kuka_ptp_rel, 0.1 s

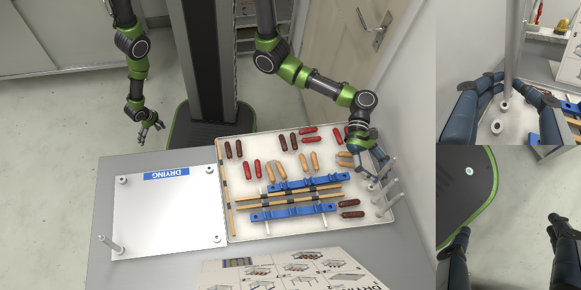R joints 38 -4 28 -1 -54 -1, 146 -272 413, 14 -10 -99, 81 -57 17, 126, tips 0 -75 146, 12 74 147, -12 74 147. L joints 64 5 85 78 -75 12, 481 638 878, 83 48 -26, 50 -86 0, 10, tips 0 14 145, 12 -13 146, -12 -13 147. Torso joints 607. Base. Camera 959 277 1820, -49 -13 -87, -15 99 -6

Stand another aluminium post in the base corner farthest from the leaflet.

L: PTP_REL {A1 -0.76, A2 -1.64, A3 2.77, A4 0.05, A5 -1.20, A6 0.82}
L: GRIP(0.0)
